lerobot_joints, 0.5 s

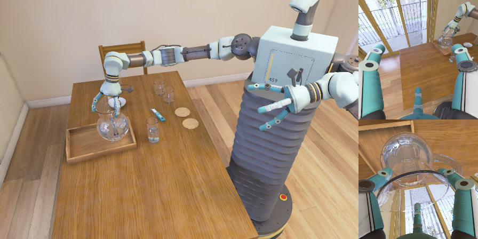R joints 37 70 -16 62 -141 100 113, 469 -700 263, 32 -4 -95, 92 25 30, 110, tips 0 -67 147, 49 23 148, -60 32 148. L joints 74 36 -52 142 -146 78 -43, 433 -23 519, 50 -79 -35, -70 -61 38, 142, tips 0 82 147, 71 -41 147, -71 -41 147. Torso joints 460. Camera 1119 88 1012, -66 -39 -64, -52 86 0
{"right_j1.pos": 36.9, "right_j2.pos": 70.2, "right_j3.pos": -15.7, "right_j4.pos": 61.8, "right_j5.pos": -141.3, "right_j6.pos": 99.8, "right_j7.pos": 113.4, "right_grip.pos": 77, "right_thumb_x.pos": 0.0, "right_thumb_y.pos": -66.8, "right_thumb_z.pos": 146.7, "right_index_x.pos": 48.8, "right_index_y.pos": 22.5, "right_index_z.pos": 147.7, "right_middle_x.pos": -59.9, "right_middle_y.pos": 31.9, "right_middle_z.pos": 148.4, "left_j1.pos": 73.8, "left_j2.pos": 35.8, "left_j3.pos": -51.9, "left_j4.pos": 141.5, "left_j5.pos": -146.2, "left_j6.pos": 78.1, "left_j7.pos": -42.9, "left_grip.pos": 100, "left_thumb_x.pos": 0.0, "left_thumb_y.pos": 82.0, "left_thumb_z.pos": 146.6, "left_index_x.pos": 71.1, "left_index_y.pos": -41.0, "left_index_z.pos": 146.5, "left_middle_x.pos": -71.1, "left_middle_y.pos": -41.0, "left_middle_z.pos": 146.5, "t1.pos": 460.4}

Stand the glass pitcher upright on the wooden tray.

{"right_j1.pos": 38.1, "right_j2.pos": 68.6, "right_j3.pos": -15.0, "right_j4.pos": 43.2, "right_j5.pos": -139.8, "right_j6.pos": 91.5, "right_j7.pos": 106.3, "right_grip.pos": 67, "right_thumb_x.pos": 0.0, "right_thumb_y.pos": -40.1, "right_thumb_z.pos": 146.6, "right_index_x.pos": 15.4, "right_index_y.pos": 8.7, "right_index_z.pos": 138.8, "right_middle_x.pos": -28.2, "right_middle_y.pos": 16.2, "right_middle_z.pos": 149.1, "left_j1.pos": 75.2, "left_j2.pos": 36.2, "left_j3.pos": -51.5, "left_j4.pos": 141.1, "left_j5.pos": -144.6, "left_j6.pos": 77.9, "left_j7.pos": -42.6, "left_grip.pos": 100, "left_thumb_x.pos": 0.0, "left_thumb_y.pos": 82.0, "left_thumb_z.pos": 146.6, "left_index_x.pos": 71.1, "left_index_y.pos": -41.1, "left_index_z.pos": 146.5, "left_middle_x.pos": -71.1, "left_middle_y.pos": -41.0, "left_middle_z.pos": 146.5, "t1.pos": 452.1}
